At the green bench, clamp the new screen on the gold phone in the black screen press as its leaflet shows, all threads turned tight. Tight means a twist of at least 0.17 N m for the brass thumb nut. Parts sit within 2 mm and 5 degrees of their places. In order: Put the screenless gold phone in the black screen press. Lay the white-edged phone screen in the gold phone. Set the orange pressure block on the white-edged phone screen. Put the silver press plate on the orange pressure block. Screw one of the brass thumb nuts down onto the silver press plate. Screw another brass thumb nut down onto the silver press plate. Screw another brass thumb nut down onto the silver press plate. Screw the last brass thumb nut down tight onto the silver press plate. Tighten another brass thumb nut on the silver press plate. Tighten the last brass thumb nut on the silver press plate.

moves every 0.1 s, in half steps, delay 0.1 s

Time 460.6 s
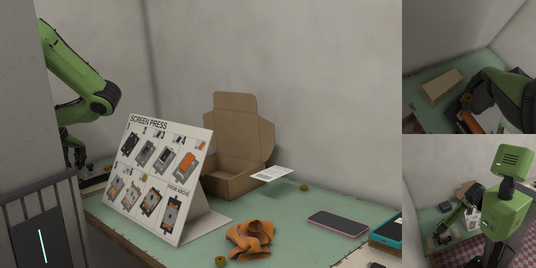C516 R366627619495600493562509578020t515529625i524563626m506564626r490540566e415558565

R499498498509612484500t500506499m500496499
R499498498508572487500t500507498i499494498m500495498r500500497
R499498498504530492500r500500497
Rt500504499i499496499m500496499r500500497
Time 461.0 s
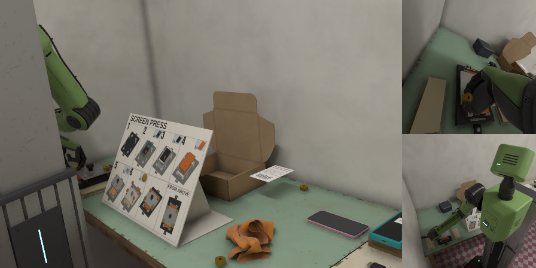C516 R366627619501600501599499517018t515531624i524564626m507565626r490540563e397567568

Rt501505499i499495499m499496498r500500497
R502498499498492501500i499496499m500497499
R504500501494454508500t500502500i500499500m500499500r500500501
R504500501492412513500t500499500i500501500m500501500
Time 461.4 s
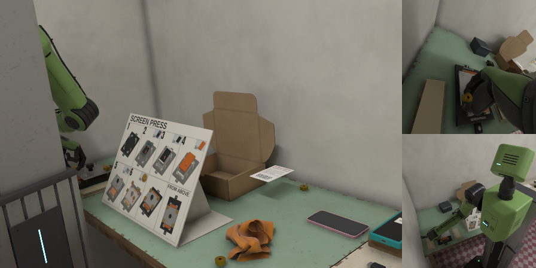C516 R366627619501600501598499518019t515530624i524564626m506564625r490540559e397567568

R504498501492388513500t499498500i500502500m500503500
R503498501494382508500t499498500i500503500m500503500
R498500501498380505500
R496502499503380501500
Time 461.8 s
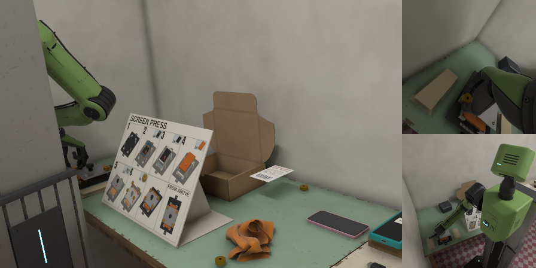C516 R367627619496600493564508577024t515528624i524566626m506567626r490540561e415558565

R497500499505380502500
R499500498509382501500t500503500i499496500m500496500r500500505
R501500497510382503500t501507499i499496499m500496499
R501500497510396505500t500503500
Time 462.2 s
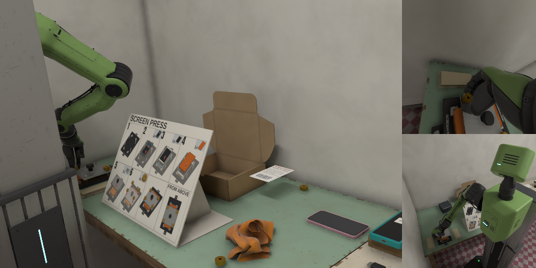C516 R366627619501600495485505599024t515528625i524566626m506566626r490540562e430542569

R500500500503474503500t500504499i499496499m500498499
R498500501494560500500t500508497i499493498m500496498r500500497
R498498501489608498500i499494499
R500498500491618499500t502507498i500496499m500498499r500500497
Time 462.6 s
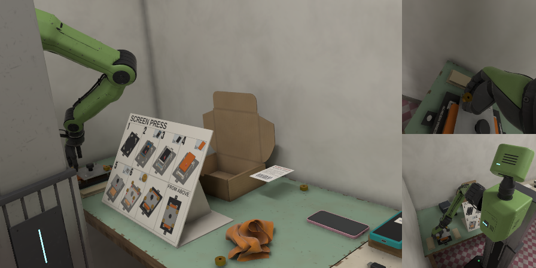C516 R367627619501600497464503593019t514530624i524564625m506564625r490540565e432538572

R501498502493618498500t502509498i499494499m500496499r500500497
R501500502495618498500t502511497i499493498m499495498
R500500500499618496500t502512497r500500497
R499498498502620493500t502511497i499495498m500496499r500501497
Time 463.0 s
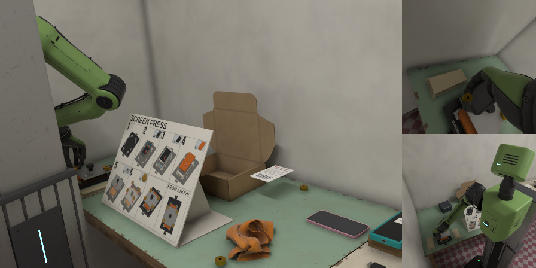C516 R366627619496600492544509589018t514530624i524563625m506563625r490540561e420554565

R500498500507620489500m500497499
R497498499510604486500t502508498i499496499
R500498500502526495500t501503500i500499500m500499500r500499501
R503498501494440506500t500499500i500501500m500500499
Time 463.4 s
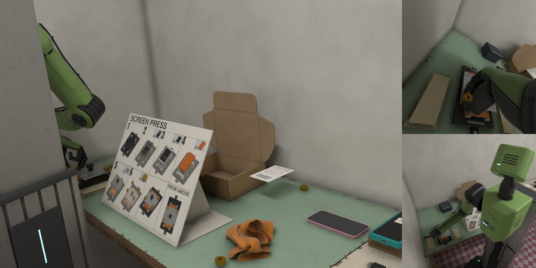C516 R366627619498600500596502530018t514531624i524564625m506564625r490541558e401566567

R505498502491390511500t500497500i500501500m500501499
R503500501494380508500t499497500i500502500m500502500
R500500500499380504500m500502500
R497500499503382503500m500501500
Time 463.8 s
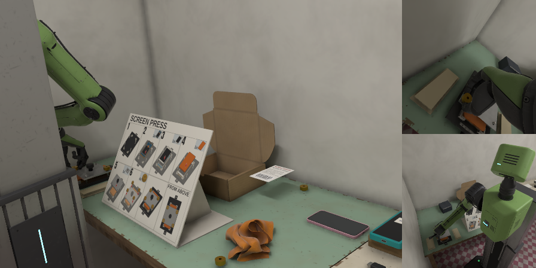C516 R367627619496600493563508577023t514528624i524566626m506565624r490540559e415558565

R497500499505382502500
R499500498509380501500t501504500i499496500m500497501r500500507
R501500497511380502500t501505499i499497499m501500500
R501500497510396505500t502514496i499493498m500495498r500501503
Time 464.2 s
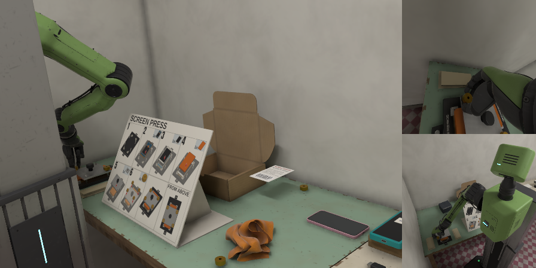C516 R366627619501600495485505599023t514528624i524566626m506566625r490540561e430542569

R500500500503474503500t502519494i499490497m500493497r500500497
R498500501493560498500t501518494m499492497r500500497
R498500501489608498500t501519494i498490497r500500497
R501500502491618499500t503518494r500500497
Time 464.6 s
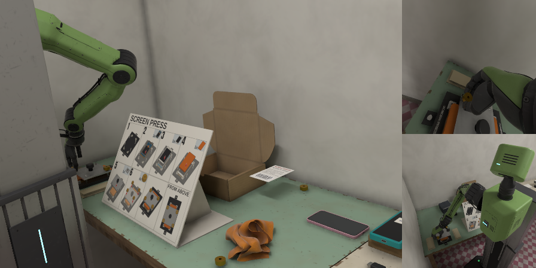C516 R366627619501600496473504596017t514532623i524563625m506564624r490540562e430542570

R501500502493620498500t503516495i498492498m500494498
R503500501495620498500t503515495m500495498r500501497
R503500501499620496500t502514496i499493498m500496499r500501497
R502500499502618493500t502513496i499494498m500497499
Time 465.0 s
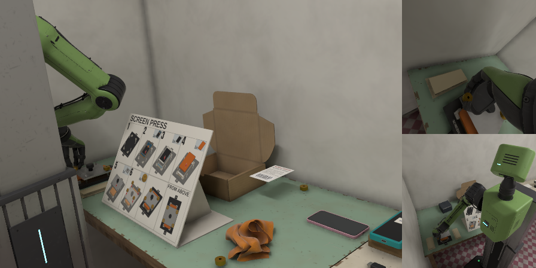C516 R366627619495600493554509584017t515531624i524563625m506563624r490541558e415558565

R500500500507616489500t502512496r500501498
R499500498509610484500i499495498m500498499
R499500496506570487500t502511497i499495499r500502499
R499498498502528493500t502512497m500497499
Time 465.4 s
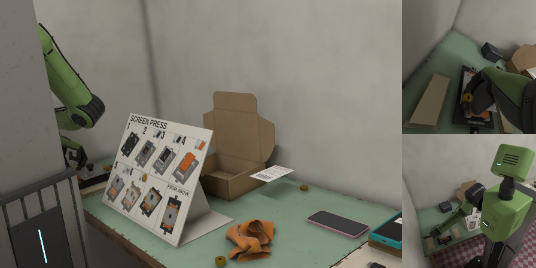C516 R366627619499600500596501528017t514531624i524563625m506564624r490542556e400566567

Rt502514496i498491498m500494498
Ri498491497
R502500499499492503500t501511497i499493498m500495499
R504500501494454508500t500504499i500498500m500499500
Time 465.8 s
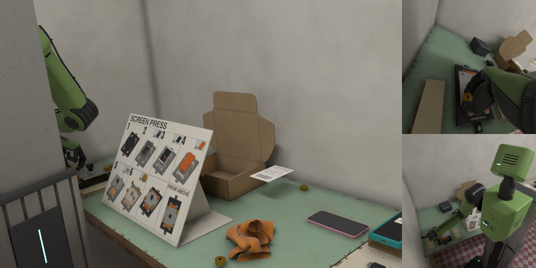C516 R366627619501600501599498516017t514532624i524564625m506564624r490543556e396567569

R505500502490410514500t500499500i500501500m500501500
R505498502492386513500t500498500i500503500m500503500
R503500501495380510500
R500500500498380505500
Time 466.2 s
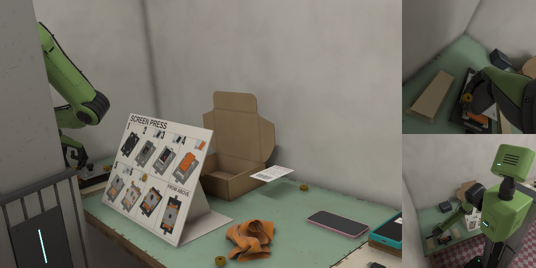C516 R366627619496600495578507562022t515529624i524565625m506565624r490543556e410562566

R497500499503380501500m500499500
R497500497505380502500
R497500497508380504500t501500500i500496500m501497501r500497510
R499500496510382505500t501503499i499498499m501500500
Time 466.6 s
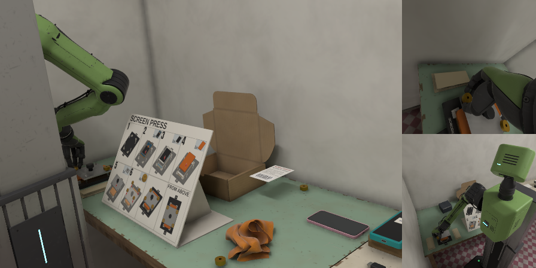C516 R366627619500600494496506600023t515529624i524567625m506565625r490543556e430543569

R499498498512396504500t501512497i499494498m500496498r500498506
R497498499503474501500t502522493i498490497m499491496r500501498
R498498501493558498500t502525491i498487496m499489495r500500497
R496498501489606499500r500500497
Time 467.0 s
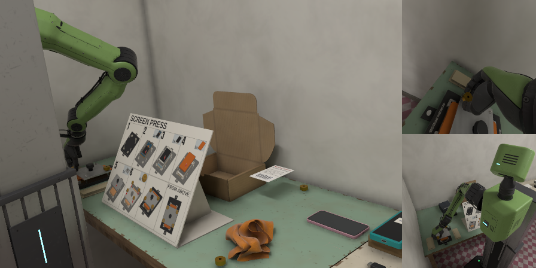C516 R367627619501600499449502586017t516532623i524565625m506564624r490541564e434535574

R499498503491618499500m500491496r500500497
R499498503493620498500t503522492m500492497
R501500502496618499500t503520493i499490497m500493498r500501497
R501500502499618496500t503518494i499492498m500494499r500501497
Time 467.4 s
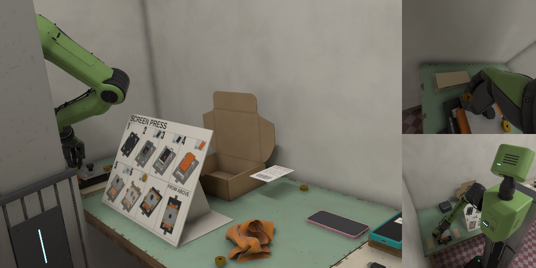C516 R366627619498600492525508596017t515532624i523563625m506563624r490541560e424551566

R502498499502618493500t502516495i499493498m500496499
R500498500507620489500t502514496i499494499r500501498
R499500498510604486500t501510497i499496499m500497499r500501499
R502500499501524496500t501504499i500499500m500499500r500500501
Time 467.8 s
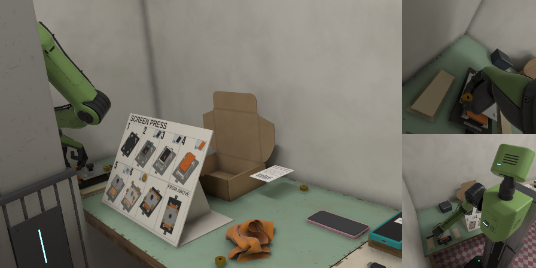C516 R366627619496600497589505545017t514531624i524563625m506563624r490542556e405564566

R504500501494438506500t500499500i500501500m500501500
R507498502491392511500t500498500i500502500m500501500
R503500501494382508500t500498500m500503500
R498500501498380505500m500501500
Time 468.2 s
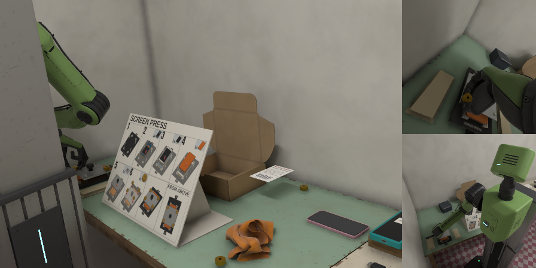C516 R366627619496600495579507561022t515528624i524565625m506565625r490542557e410562566

R496500499503378503500i500499500
R497500497505378502500
R499500496509380501500i500497500m501497500r500498509
R499500496511380502500t500506499i499498500m500498500r500498508
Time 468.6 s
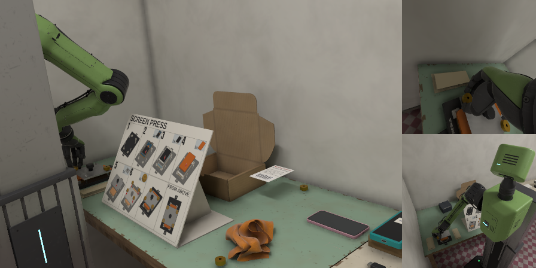C516 R366627619500600493507507600023t515528624i524565625m506566625r490542557e427547567

R499498496510394505500t501516496i499493498m500494498r500500504
R499498498503472503500t502521493i498490496m500492496r500500497
R498498501494558500500t501518494r500500497
R496498501489606499500i498490497m500492497r500500497
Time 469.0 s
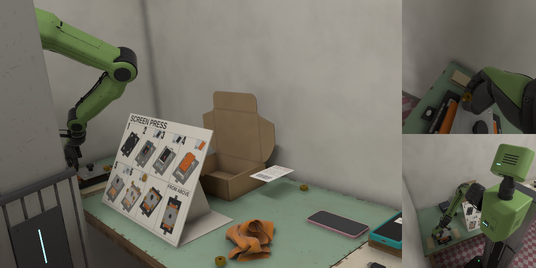C516 R367627619501600499449502586017t516532624i524564625m506563624r490541563e434535574

R498498501491616499500m499493498r500500497
R499498503493618498500t502517495i499491498
R501498502495618498500t502516495i499492498r500501497
R502498499499620496500t502515495i499493498m500494498
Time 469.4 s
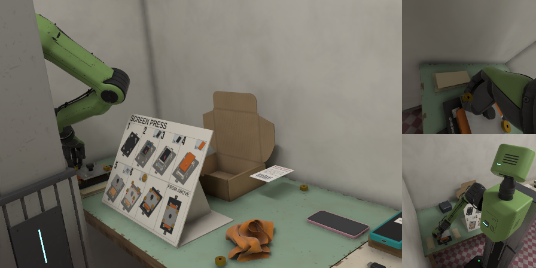C516 R366627619497600492525508597017t514531624i524563625m506563624r490540559e424551566

R502500499502618493500t502514496i499495499m500496499r500501498
R499498498507618489500t502512497m500497499r500501498
R497498497509610484500t502511497i499496499
R497500499506570487500t502509498m500497499r499501499
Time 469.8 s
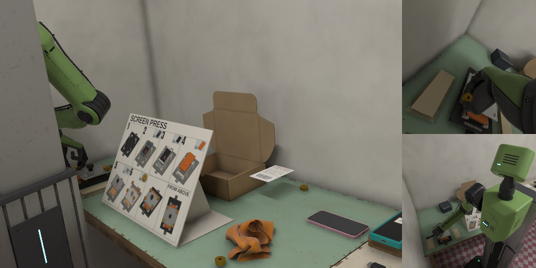C516 R366627619496600497589505546017t514531624i524564625m506563625r490542557e405564566

R500498500502528493500t502507498i499496499m500497499
R502498499502504499500t502505499r500501500
hold
Rm500497499r500500501
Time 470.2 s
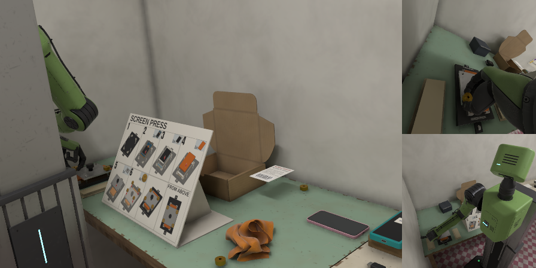C516 R366627619501600501599498515018t515531624i524564626m506564625r489543556e396567568

Ri499496499
Ri499497499m500498499
Rt501505499
Rr500500501
R502500499
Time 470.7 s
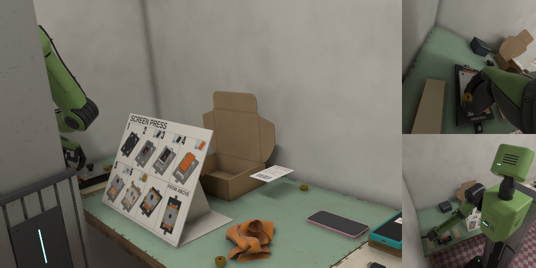C516 R366627619501600501599499516019t515531624i524564625m506564625r489543557e397567568

Rt501506498
Rt501508498i499495499m500497499
Rr500500499
R504498501497476503500t501504499i500498499m500498499
R507498502491432511500t500499500i500501500m500501500r500500501
R507498502490396514500t500499500i500502500m500502500r500500501
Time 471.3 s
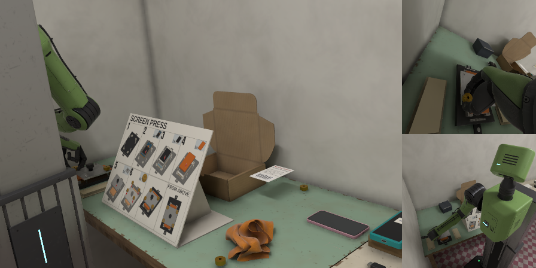C516 R366627619499600500596501527019t515530624i524564625m506563624r489543557e398567568

R504500501493382511500t499498500i500504500m500504500
R502500499496380508500i500503500m500502500
R497500499499380504500
R495500498503380501500
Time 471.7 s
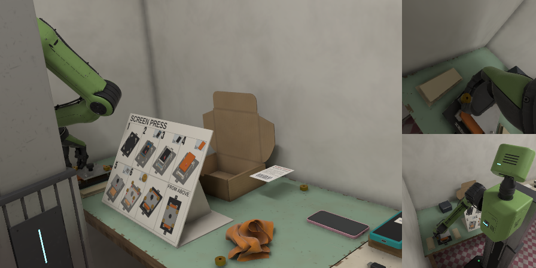C516 R367627619497600492546508588026t515527625i524567625m506566625r489543558e417556565

R495500498507382502500r500499503
R497498499510382503500t500502500m500501501r501497508
R499500498512380504500t501510498i500496499m500497499r501498507
R499500498508430504500t500504500i500497500m500498500r500499505
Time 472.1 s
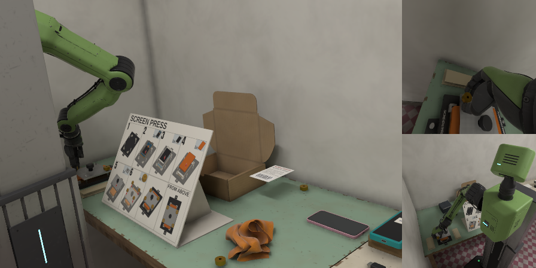C516 R367627619501600497465504594024t515528624i524567625m506567625r490541563e431540571

R498500501498520501500t501507498i500497499m500497499r500500501
R496498501491588499500t501516495i499491498m500493498r500500498
R497498499489614499500t503524491i498488497m500490496r500500497
R498498501492618501500t504522492i498490497m500493497r500500497
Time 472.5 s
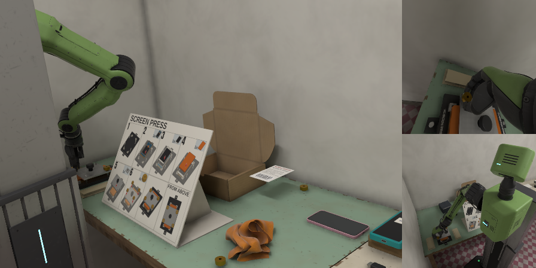C516 R367627619500600494493506600016t513533624i524565625m506562624r490540564e429544569

R497498503494620500500t505520493i498489497m500493498r500500497
R499498503497620497500t504518494i499490497m500494498r500500497
R498498501500620494500t505516495i499492498m500496499r500500497
R496498501505618490500t504514496i499494498m500498499r500501497
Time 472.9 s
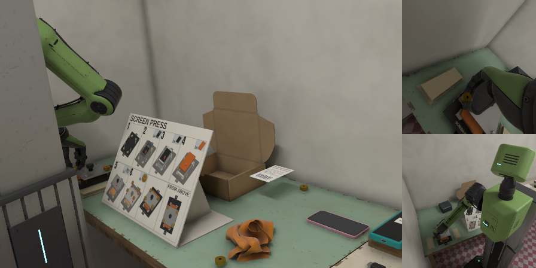C516 R367627618495600493562508578016t514532624i524564625m506561624r490540560e418556565

R496498501510618486500t504511497i499495499m500499500r500501497
R499498503507570489500t502506499i499497500m500499500r500500499
R501500504498480501500t500501500i500499500m500499500r500499502
R506500504493412511500t500499500i500501499m500500499
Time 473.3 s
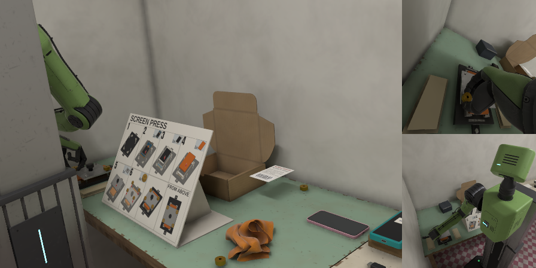C516 R366627618499600499596501529018t513531624i524565626m506563625r490541558e400566567

R505498502493384511500t500498499i500503499m500502499
R501500502496380508500t500499500i500503500
R496500501501380504500i500501500
R496500499504380501500i500499500
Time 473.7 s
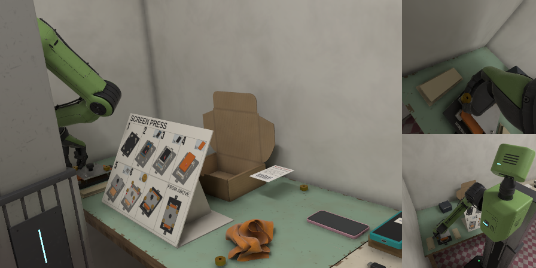C516 R367627619496600492546509588023t513528624i524567625m506564624r490540560e417557565

R497500499507380502500
R499500498510380503500t502503500i500497501m500498502r500500506
R501500497512382504500
Ri500501500m500502500
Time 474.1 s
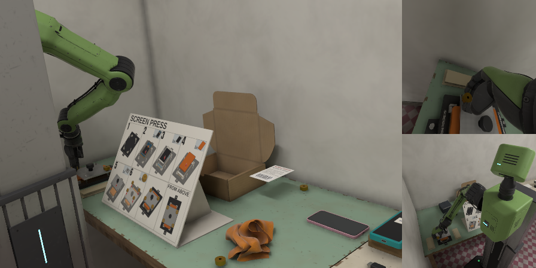C516 R367627619501600497465503594021t514529625i524566626m506564625r490540563e431540571

R500500500498520501500t501511497i499497498m500498498r500501500
R498500501491588499500t501517494i499492497m500494497r500500497
R497498499489614499500i499493498m500494498
R496498501491620499500t503515496r500500497
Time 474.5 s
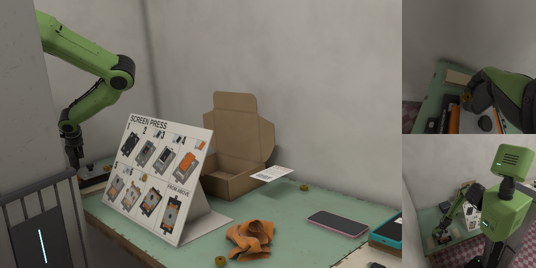C516 R367627619500600495483505598017t513532624i524565625m506562624r490541563e432539571

R497498503493620498500t504514496r500500497
R499498503497620497500
R498498501501618496500t505514496i499495499m500497499r500500497
R498498501506618492500t505513496i499496499m500498499
